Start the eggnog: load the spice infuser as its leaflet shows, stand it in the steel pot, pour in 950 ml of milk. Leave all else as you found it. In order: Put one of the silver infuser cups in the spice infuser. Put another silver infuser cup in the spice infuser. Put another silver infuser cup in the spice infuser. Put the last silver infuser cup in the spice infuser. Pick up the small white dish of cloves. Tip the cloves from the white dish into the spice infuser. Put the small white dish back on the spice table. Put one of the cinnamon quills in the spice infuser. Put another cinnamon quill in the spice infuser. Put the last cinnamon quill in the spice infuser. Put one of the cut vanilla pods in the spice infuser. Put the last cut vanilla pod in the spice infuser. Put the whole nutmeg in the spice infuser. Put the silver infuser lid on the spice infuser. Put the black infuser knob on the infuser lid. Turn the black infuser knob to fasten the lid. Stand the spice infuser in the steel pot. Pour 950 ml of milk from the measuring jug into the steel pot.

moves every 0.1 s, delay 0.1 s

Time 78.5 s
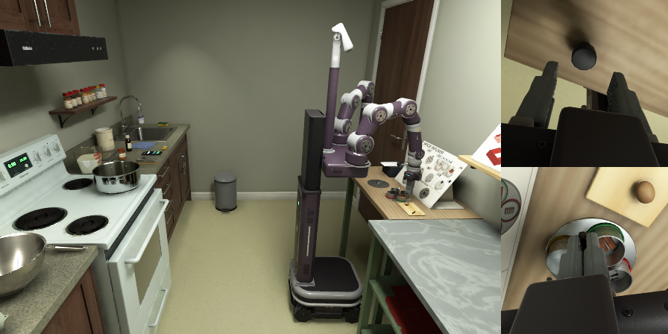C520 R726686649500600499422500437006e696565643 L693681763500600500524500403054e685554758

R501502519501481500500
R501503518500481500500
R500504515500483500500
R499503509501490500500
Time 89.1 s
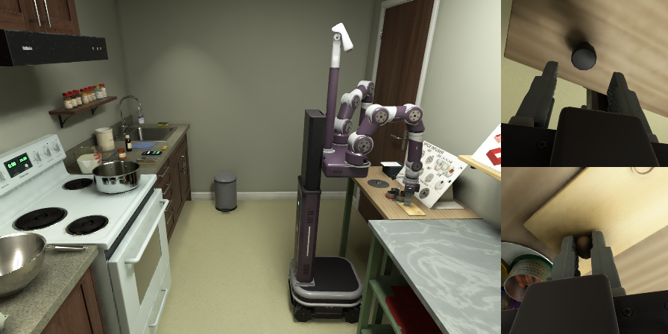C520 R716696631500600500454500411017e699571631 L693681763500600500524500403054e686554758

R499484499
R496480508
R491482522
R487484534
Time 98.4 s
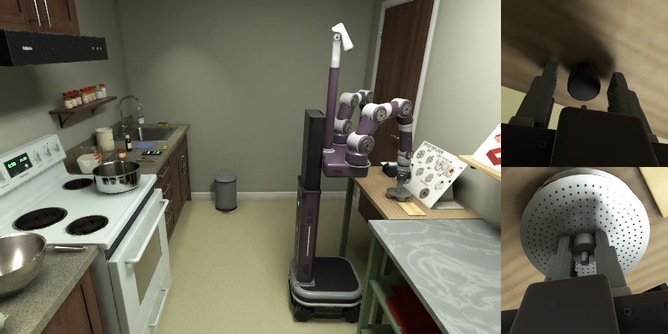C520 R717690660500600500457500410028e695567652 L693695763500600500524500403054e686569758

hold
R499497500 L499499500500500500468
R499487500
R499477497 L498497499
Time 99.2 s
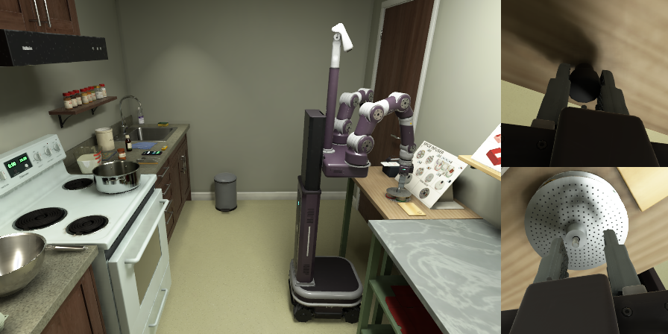C520 R717678655500600500457500410040e689557646 L694691763500600500525500403030e686565758

R503476456 L525490463501500500500
R503476455 L521490455501500499500
R502475455 L517490450
R501475455 L513490449500500499500
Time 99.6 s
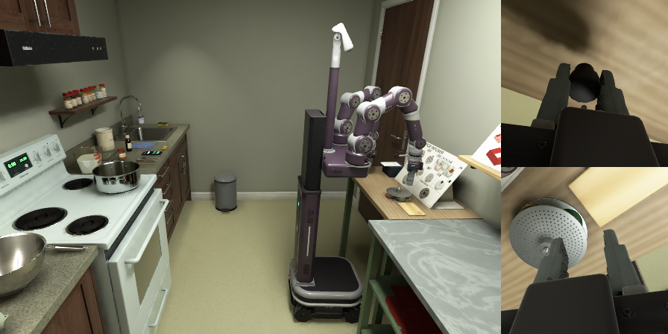C520 R719667637500600501457501410040e683549634 L704686749499600503525503403030e691561743

R502475456 L512491449499500499500
R503476457 L513491449
R502480463 L513492449
R501484471 L512491449497500500500
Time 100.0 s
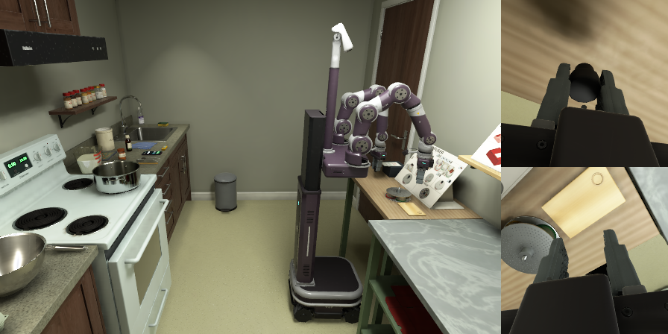C520 R720656618501600501457502410040e677544625 L711682726500600504525504403030e692557725

R500491484 L512490449
L510490449
R499499500 L508490448498501500500
L507490448
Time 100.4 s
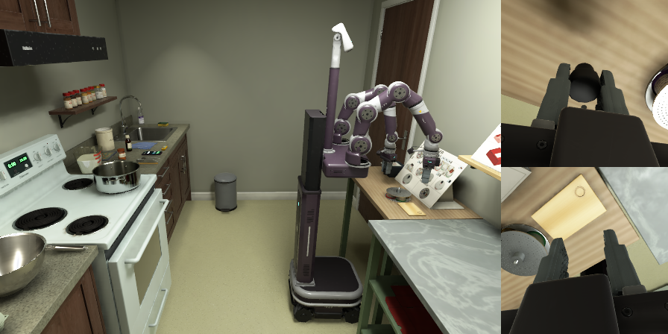C520 R721652610500600501456501410040e675543622 L716678704500600503525502403030e692555711

L505490447498500500500
L502491447
L499491448498500500500
L497491450
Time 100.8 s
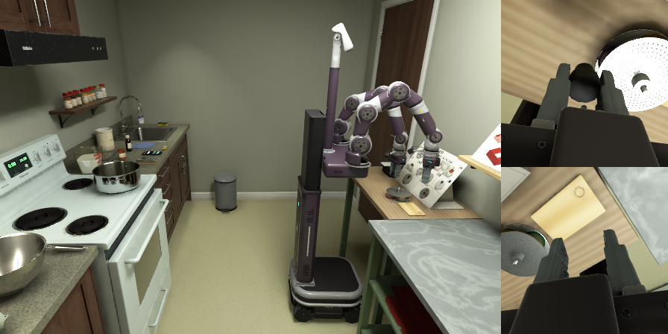C520 R721652610500600500457500410040e675543622 L719674680500600502525502403030e689556698

L495492457
L495494467
L498496482
hold
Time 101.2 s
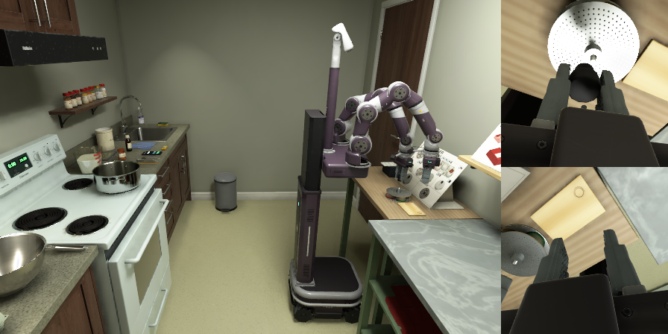C520 R721652610500600500457500410040e675543622 L717670661500600501525501403030e686558689

hold
hold
hold
hold
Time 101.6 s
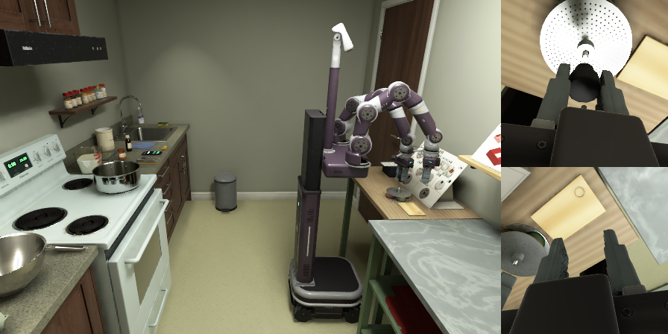C520 R721652610500600501457500410040e675543622 L717670660500600500525500403030e686558689

R499499502
L499500502
hold
hold
hold
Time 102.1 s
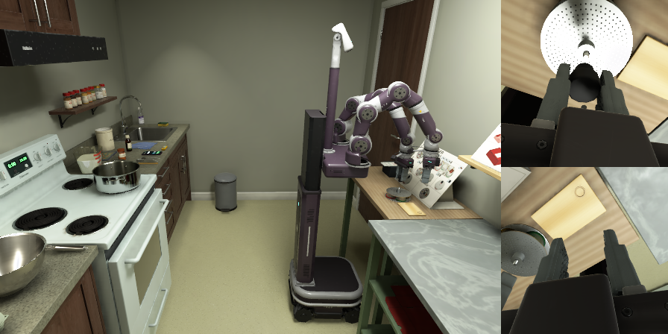C520 R721652610500600500457500410040e675543623 L717670660500600500525500403030e686558689

L499507500
L500515500
R499499501 L500517501
L500516501
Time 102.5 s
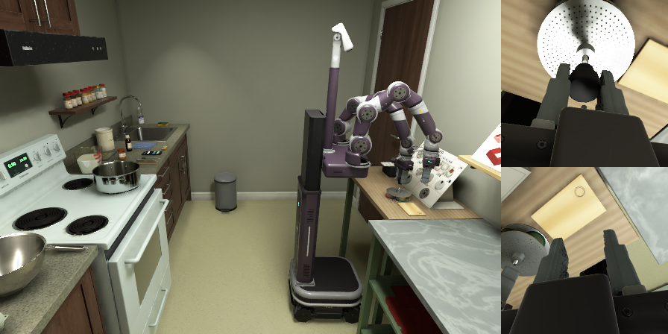C520 R721652610500600501457500410040e675543623 L717675660500600500525500403030e687560688

L499512501
L499508501
L498507501
L499507501
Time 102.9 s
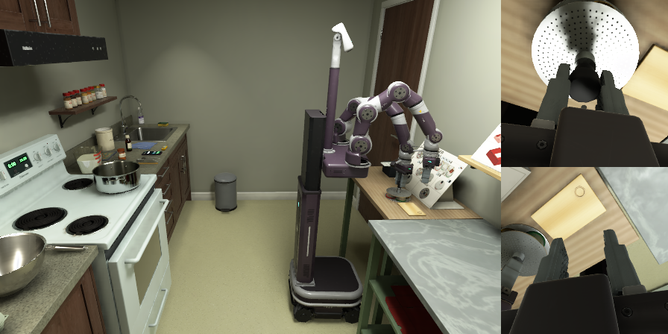C520 R721652610500600501457500410040e675543623 L717680660500600500525500403030e689564686

hold
hold
L500501501500508500500
L500501501500519500500
